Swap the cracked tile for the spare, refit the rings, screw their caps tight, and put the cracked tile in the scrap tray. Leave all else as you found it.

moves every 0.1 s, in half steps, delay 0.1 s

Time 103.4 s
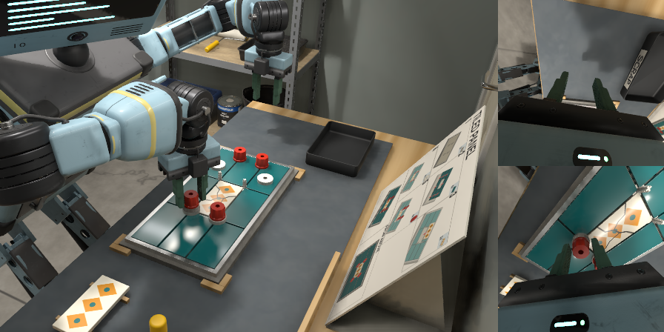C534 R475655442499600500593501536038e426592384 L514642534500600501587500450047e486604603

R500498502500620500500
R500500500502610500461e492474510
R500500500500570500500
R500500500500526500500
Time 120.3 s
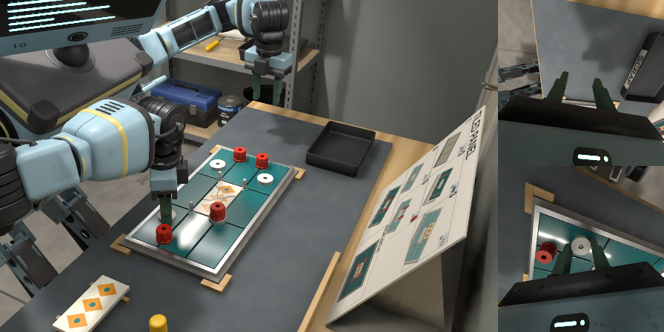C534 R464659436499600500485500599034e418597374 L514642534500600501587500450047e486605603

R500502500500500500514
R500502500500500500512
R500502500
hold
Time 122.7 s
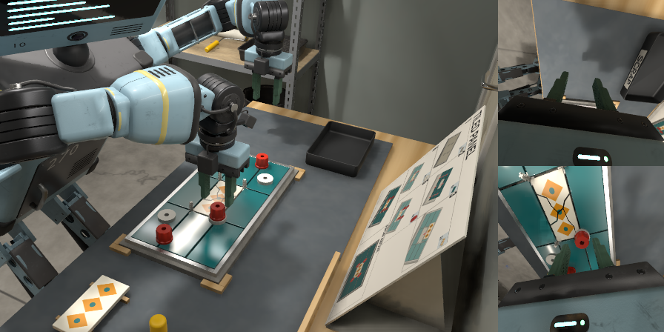C534 R489648436500600500588500453042e427584391 L514642534500600501587500450047e486604603

R500500498
hold
hold
R500518500
R500536498
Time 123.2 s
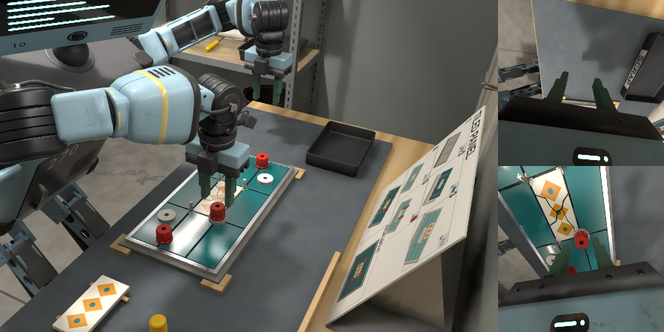C534 R489649436500600500589500454042e427584391 L514642534500600501587500450047e486604603

R500542498
R500534500
R500520500
hold
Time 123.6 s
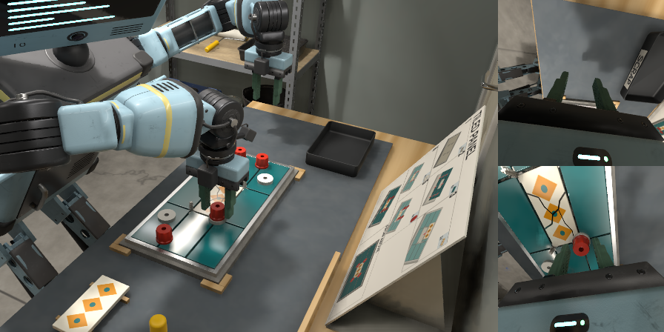C534 R489657436500600500589500454042e429588390 L514642534500600501587500450047e486604603

R500500500
R500500500500500500460
R500500500500500500460
R500500500500500500460
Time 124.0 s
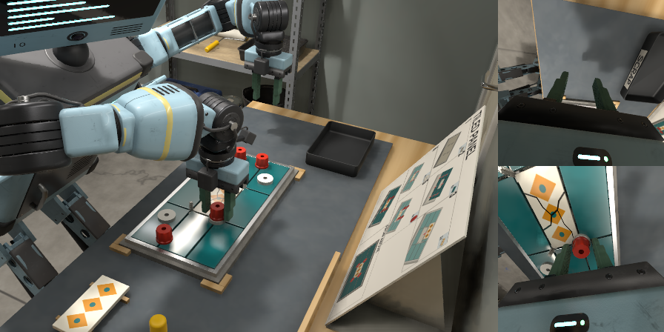C534 R489657436500600500589500454030e429588389 L514642534500600501587500450047e486604603

hold
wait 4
R500500500500452500500e504508499
R500500500500402500500
R500500500500384500500e506524491
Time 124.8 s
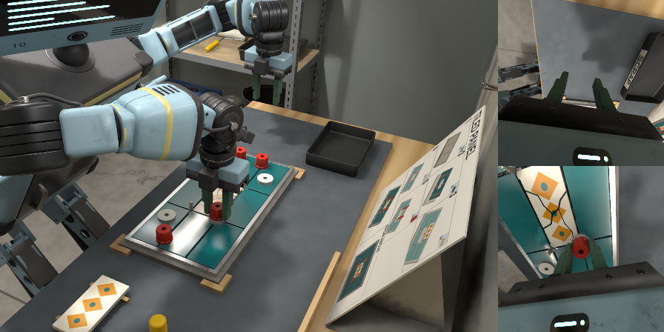C534 R489657436500600500599500487029e429590388 L514642534500600501587500450047e486605603

R500500500500384500500
R500500500500382500500
R500500500500382500500e505522493
R500500500500384498500
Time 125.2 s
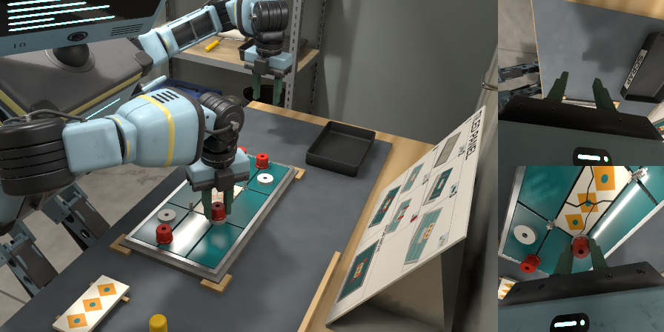C534 R489657436499600500580500559029e430595387 L514642534500600501587500450047e486605603

R500500500500382498500e503518493
R500500500500382498500
R500500500500382498500e503516495
R500500500500382498500
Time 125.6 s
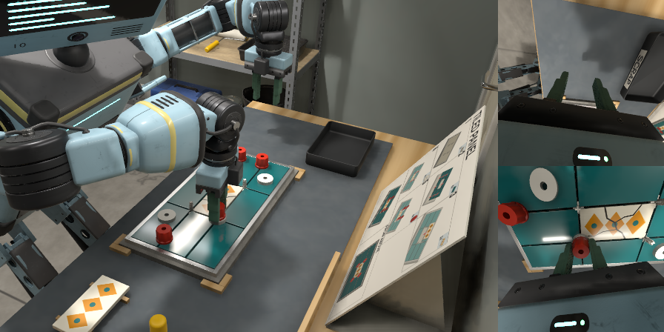C534 R489657436499600500506500600029e431599385 L514642534500600501587500450047e486604603

R500500500500384498500e501516494
R500500500502384498500
R500500500502382498500e501514496
R500500500500382500500
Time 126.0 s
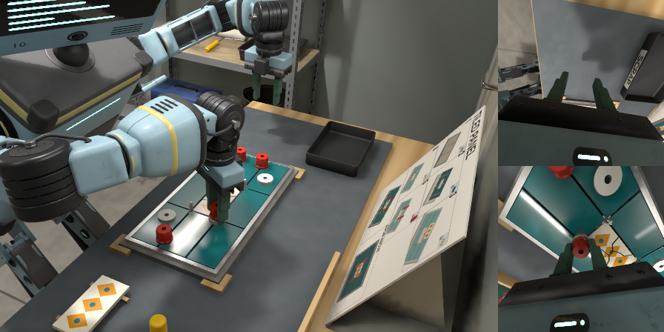C534 R489657436499600500420499560029e432603385 L514642534500600501587500450047e486605603

R500500500500382500500
R500500500502384500500e502510498
R500500500502382500500
R500500500500384500500
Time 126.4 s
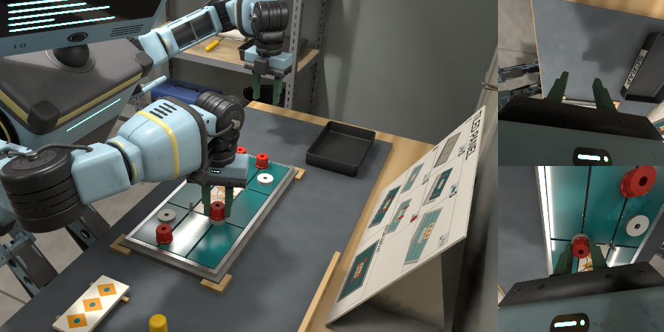C534 R489657436499600500401499488029e432605384 L514642534500600501587500450047e486604603

R500500500502384500500e502512498
R500500500502382500500
R500500500502382500500
R500500500502384500500e499512496
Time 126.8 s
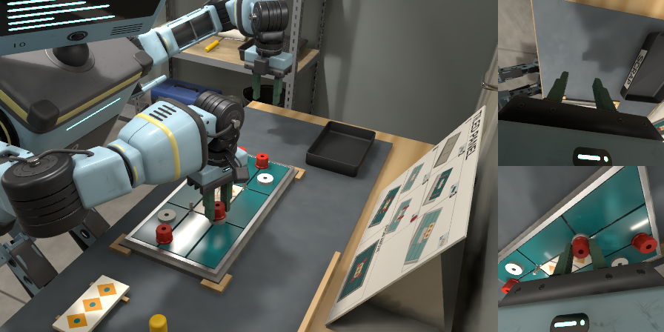C534 R489656436499600500446499416029e433609384 L514642534500600501587500450047e486604603

R500500500502382500500
R500500500500382500500
R500500500500390500514e502510498
R500500500502432500509
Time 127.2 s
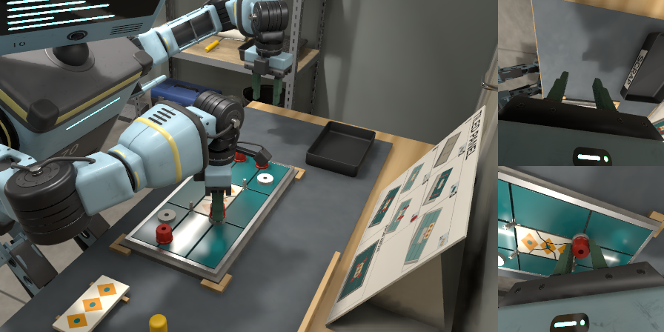C534 R489656436500600500529500404029e433611384 L514642534500600501587500450047e486604603

R500500500502476500500
R500500500500496500500
R500500500500508500500
R500500500500550500500
